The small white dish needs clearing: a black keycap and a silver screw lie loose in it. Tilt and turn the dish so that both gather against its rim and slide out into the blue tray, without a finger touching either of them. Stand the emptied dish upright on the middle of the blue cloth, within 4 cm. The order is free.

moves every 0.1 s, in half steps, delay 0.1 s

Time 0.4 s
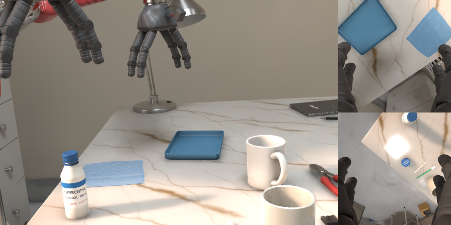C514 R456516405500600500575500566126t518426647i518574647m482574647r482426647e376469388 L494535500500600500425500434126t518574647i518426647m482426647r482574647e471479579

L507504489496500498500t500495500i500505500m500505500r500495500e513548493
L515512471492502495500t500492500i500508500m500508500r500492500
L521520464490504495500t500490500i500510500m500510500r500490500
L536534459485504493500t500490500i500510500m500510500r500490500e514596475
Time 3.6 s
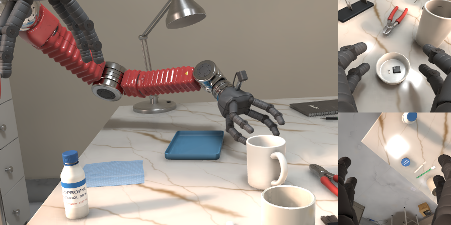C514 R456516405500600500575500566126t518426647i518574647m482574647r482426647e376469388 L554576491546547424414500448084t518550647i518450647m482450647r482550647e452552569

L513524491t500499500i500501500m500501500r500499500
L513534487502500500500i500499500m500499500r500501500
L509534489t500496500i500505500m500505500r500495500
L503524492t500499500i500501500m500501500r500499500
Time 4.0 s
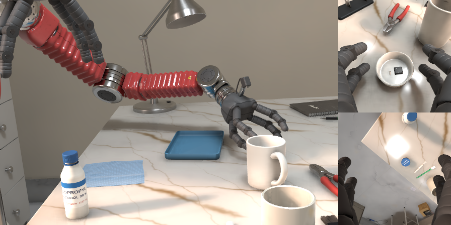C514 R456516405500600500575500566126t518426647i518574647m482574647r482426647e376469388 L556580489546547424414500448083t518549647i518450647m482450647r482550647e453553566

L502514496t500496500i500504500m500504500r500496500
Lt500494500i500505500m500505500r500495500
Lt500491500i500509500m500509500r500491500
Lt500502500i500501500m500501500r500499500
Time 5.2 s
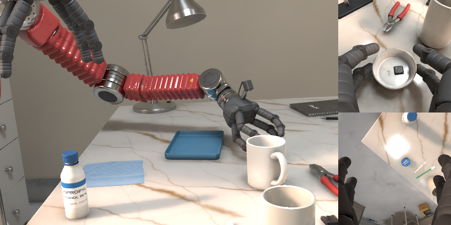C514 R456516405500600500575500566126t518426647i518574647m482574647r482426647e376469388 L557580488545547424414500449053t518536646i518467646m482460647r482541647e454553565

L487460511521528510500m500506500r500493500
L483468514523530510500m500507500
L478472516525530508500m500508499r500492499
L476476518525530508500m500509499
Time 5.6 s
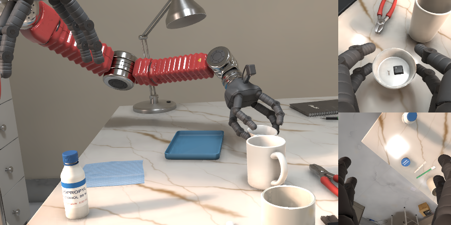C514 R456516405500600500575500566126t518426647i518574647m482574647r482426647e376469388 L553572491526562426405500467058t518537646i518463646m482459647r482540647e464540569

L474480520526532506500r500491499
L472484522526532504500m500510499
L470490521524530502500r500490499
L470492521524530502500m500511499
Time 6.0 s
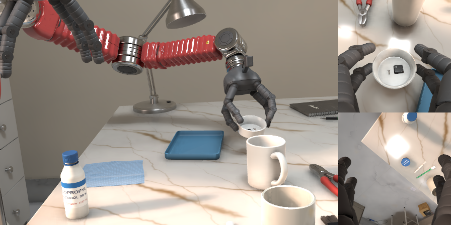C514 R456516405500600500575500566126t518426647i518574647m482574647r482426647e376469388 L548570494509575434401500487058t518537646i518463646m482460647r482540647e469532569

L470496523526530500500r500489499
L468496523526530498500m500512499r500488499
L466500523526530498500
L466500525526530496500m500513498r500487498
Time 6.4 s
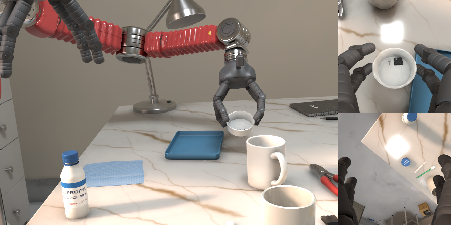C514 R456516405500600500575500566126t518426647i518574647m482574647r482426647e376469388 L540570500495587451401501512058t518537646i518463646m482460647r482540647e473523570

L466500523525530494500
L464500525525530494500m500514498r500486498e501480510
L464500525525530492500
L464502525523530492500m500515498r500485498
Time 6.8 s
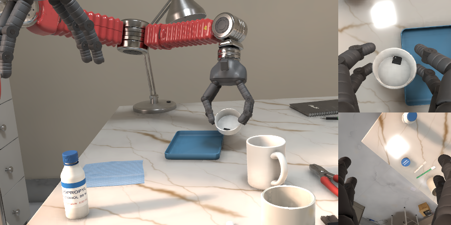C514 R456516405500600500575500566126t518426647i518574647m482574647r482426647e376469388 L534571505490594467405501531058t518537646i518463646m482460647r482540647e473519572

L463502527523530490500
L463502527521528488500m500516498r500484497
L463502527521530486500
L463504527521530486500r500483497
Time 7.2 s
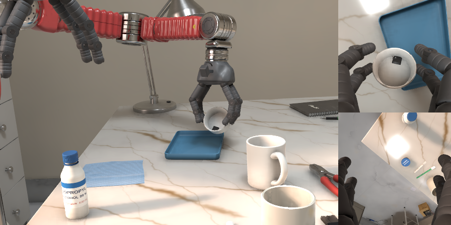C514 R456516405500600500575500566126t518426647i518574647m482574647r482426647e376469388 L526572511492599486414501551058t518537646i518463646m482460647r482540647e472513577

L463506527519530486500m500517497
L463506527519528486500m500518497r500482497
L468504525515524485500
L474502520511520489500m500519497
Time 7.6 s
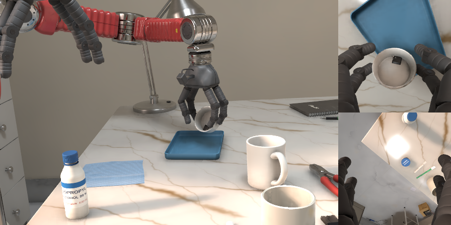C514 R456516405500600500575500566126t518426647i518574647m482574647r482426647e376469388 L518574517503600503429500570058t518537646i518463646m482460647r482540647e467515582

L485500513507510495500r500481497
hold
L500498502502500500500m500520497r500480497
hold
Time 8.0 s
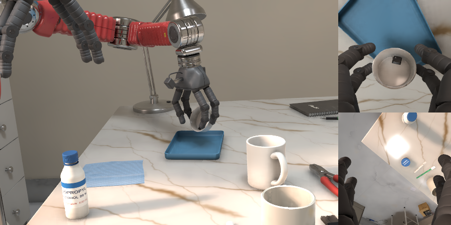C514 R456516405500600500575500566126t518426647i518574647m482574647r482426647e376469388 L516574519508600506434500575058t518537646i518463646m482460647r482539647e465517583

Lm500521496r500479496
L498498500502500496500
L498502498509500489500m500522496r500478496
L496506498518502480500
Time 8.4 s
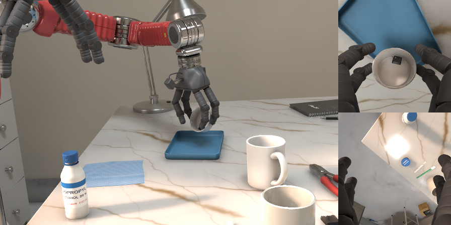C514 R456516405500600500575500566126t518426647i518574647m482574647r482426647e376469388 L516574520510599508434500575058t518537646i518463646m482461647r482539647e466515583

L496512498524502474500m500523496
L496516498525500472500r500477496
L498512500518500478500e530444477
L498508504516500483500m500524495r500476495e511496489
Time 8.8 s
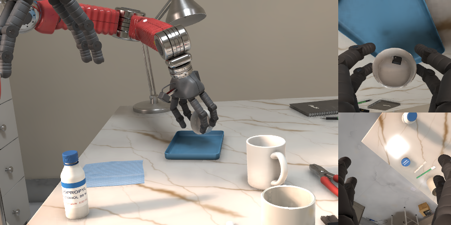C514 R456516405500600500575500566126t518426647i518574647m482574647r482426647e376469388 L516578519527593524434499575058t518537646i518463646m482461647r482539647e471505580

L498506502511500485500e495554491
L496508498511500485500r500475495
L496508498518500480500m500525495e504546478
L498506498524500474500r500474495e509542473
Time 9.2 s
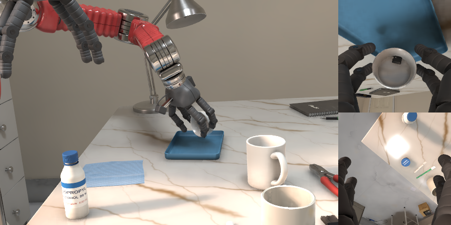C514 R456517405500600500575500566126t518426647i518574647m482574647r482426647e376469388 L516579520536588532434500575058t518537646i518463646m482461647r482539647e471512578

L498508498525500470500e509544469
L498508502525500470500m500526495e509538467
L498506502522500474500r500473495e507534470
L498502502520500478500e506526474
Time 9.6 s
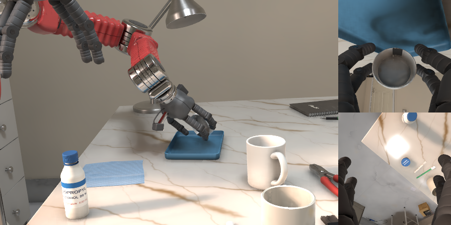C514 R456517405500600500575500566126t518426647i518574647m482574647r482426647e376469388 L516581520552572546434500575058t518537646i518463646m482461647r482539647e473521572

L498502502511500487500m500527494
L498498500505500494500r500472494
L498498502m500528494
hold
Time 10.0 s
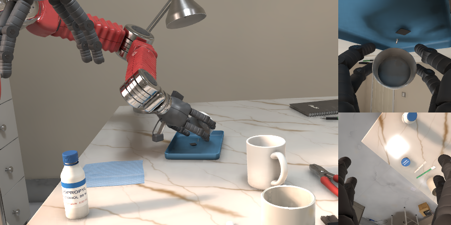C514 R456516405500600500575500566126t518426647i518574647m482574647r482426647e376469388 L516581520559561552434500575058t518537646i518463646m482461647r482539647e474525568

L500498502m500529494r500471493
hold
Lr500470493
hold
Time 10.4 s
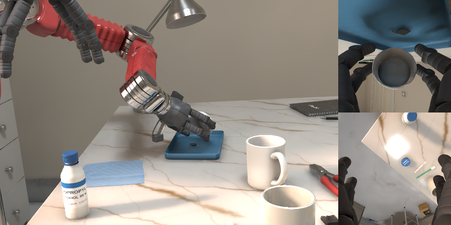C514 R456516405500600500575500566126t518426647i518574647m482574647r482426647e376469388 L516581520559561552434500575058t518537646i518463646m482461647r482539647e473525568

Lm500530493
hold
Lm500531493r500469492e494510501
Le490518503
Lr500468492e488522503
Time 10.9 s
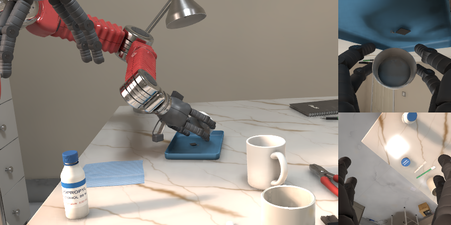C514 R456516405500600500575500566126t518426647i518574647m482574647r482426647e376469388 L516581520559561552434500575058t518537646i518463646m482461647r482539647e472526569

L498492498493498505500m500532493
L496484498487494513500
L494480495482490520500
L489480491478488524500r500467491
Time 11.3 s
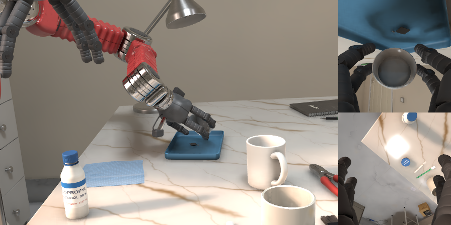C514 R456516405500600500575500566126t518426647i518574647m482574647r482426647e376469388 L516580519552570549431500573058t518537646i518463646m482461647r482539647e472525570

L483480486476488524500m500533492
L478480482474488524500r500466491
L474480478474488524500
L470480475472488524500m500534491
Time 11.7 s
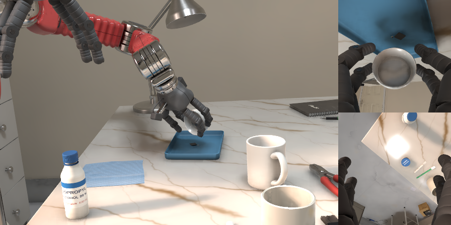C514 R456516405500600500575500566126t518426647i518574647m482574647r482426647e376469388 L512577516536584540426500567058t518537646i518463646m482461647r482539647e473521572

L464484475472488524500
L462484472472488522500r500465490
L459484468472488522500
L457486466472488522500m500535491r500464490
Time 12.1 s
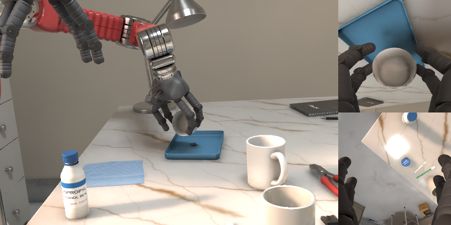C514 R456516405500600500575500566126t518426647i518574647m482574647r482426647e376469388 L502574508516596521419500559058t518537646i518463646m482461647r482539647e472515575

L455486466470488521500e487504515
L453488466470488519500m500535490e480522516
L451490467470488519500m500536490e472542516
L449490465470488519500r500463489
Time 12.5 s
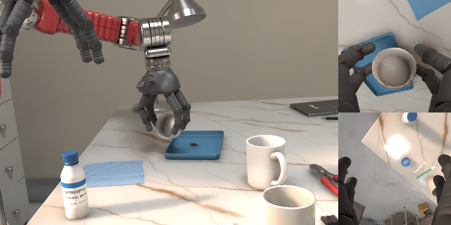C514 R456517405500600500575500566126t518426647i518574647m482574647r482426647e376469388 L492572500501600501414500552058t518537646i518463646m482461647r482539647e469519578

L449492465468488517500
L449494465468488517500
L451494467468488517500m500537489r500462489
L453494468468488515500
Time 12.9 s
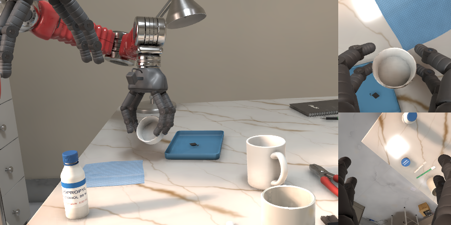C514 R456516405500600500575500566126t518426647i518574647m482574647r482426647e376469388 L481571492489597477410500544058t518537646i518463646m482461647r482539647e460532580

L453498470467488513500
L453502470466488515500r500462488
L456504474469490513500m500538488r500461488
L460508476467490513500
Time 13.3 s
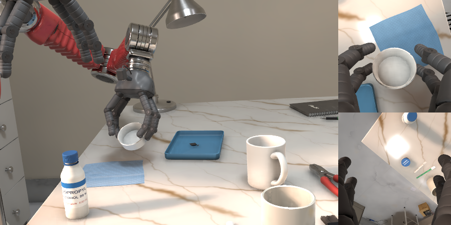C514 R456516405500600500575500566126t518426647i518574647m482574647r482426647e376469388 L471571485482587454407500536058t518537646i518463646m482461647r482539647e447544582

L464512479467488511500
L465516483467488511500
L471518485467488511500m500539488
L475522488465488511500r500460488
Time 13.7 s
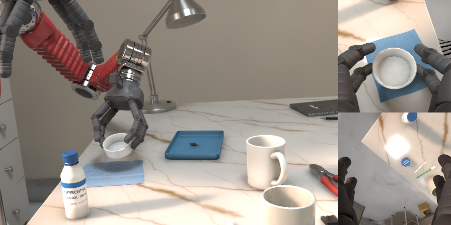C514 R456516405500600500575500566126t518426647i518574647m482574647r482426647e376469388 L464574480480571432404500528058t518537646i518463646m482461647r482539647e428555582

L481524492465488509500e408530500
L484526497467488507500
L490532499476490504500
L496540502486494503500t500501500i500498500m500538488r500461488
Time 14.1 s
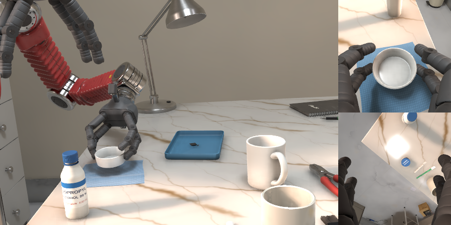C514 R456516405500600500575500566126t518426647i518574647m482574647r482426647e376469388 L461579478483554417402500520058t518537646i518463646m482461647r482539647e414560582

L498532502t500505500i500495500m500535490r500465490
R500498502 L500516502t500508500i500491500m500531492r500468492
L500504500t500511500i500489500m500527494r500473494
Lt500511500i500488500m500522496r500478496
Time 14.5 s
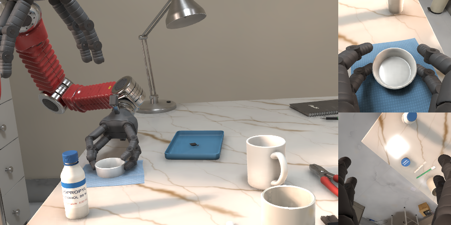C514 R456516405500600500575500566126t518426647i518574647m482574647r482426647e376469388 L461585478484550415402500518073t518544646i518456647m482461647r482539647e407562580

Lt500511500i500488500m500516498r500484498
Lt500511501i500488500m500509501r500490501
Lt500512501i500488500m500502503r500497503
Lt500513500i500489500m500494504r500505504
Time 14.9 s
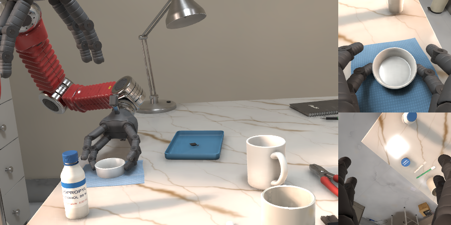C514 R456516405500600500575500566126t518426647i518574647m482574647r482426647e376469388 L461585478484551415402500518098t518557647i518443647m482460647r482540647e408562580

Lt500511499i500489499m500485503r500514503
L498490502t500508500i500489499m500477501r500523501
L498474504506500499500t500507500i500491500m500474497r500526497
L499450506512502497500t500504500m500480495r500521495
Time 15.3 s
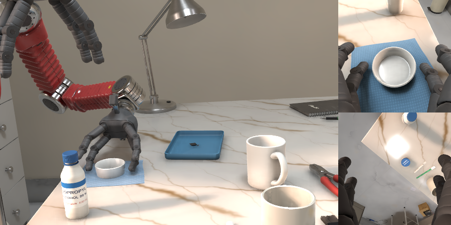C514 R456516405500600500575500566126t518426647i518574647m482574647r482426647e376469388 L461584478484551415402500518125t518570647i518429646m482442651r482557651e408562580

L501418508520502496500t500503500m500488496
L501402510522500496500t500501500
L501404510522500496500m500497499r500503499e575466515
L499428506516500497500
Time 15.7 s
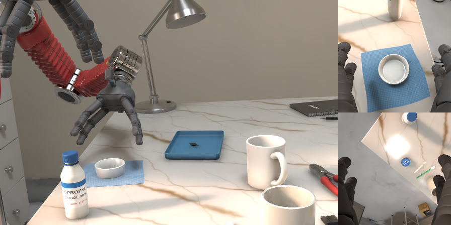C514 R456516405500600500575500566126t518426647i518574647m482574647r482426647e376469388 L461565481486565425402500519126t518574647i518426647m482427647r482573647e422555586

L500460504508500499500
hold
hold
hold
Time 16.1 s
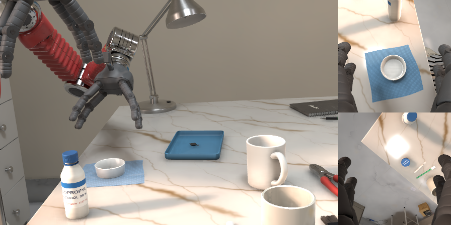C514 R456516405500600500575500566126t518426647i518574647m482574647r482426647e376469388 L461561481486568428402500519126t518574647i518426647m482426647r482574646e427553586

hold
hold
hold
hold
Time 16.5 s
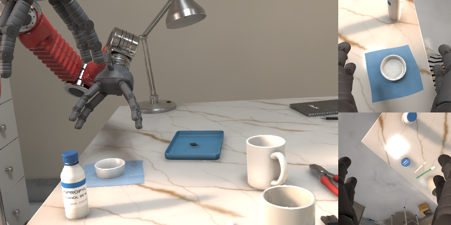C514 R456516405500600500575500566126t518426647i518574647m482574647r482426647e376469388 L461561481486568428402500519126t518574647i518426647m482426647r482574646e427553586

hold
hold
hold
hold
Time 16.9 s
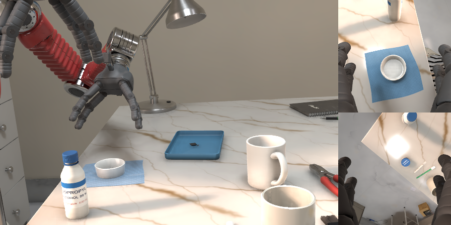C514 R456516405500600500575500566126t518426647i518574647m482574647r482426647e376469388 L461561481486568428402500519126t518574647i518426647m482426647r482574646e427553586

done
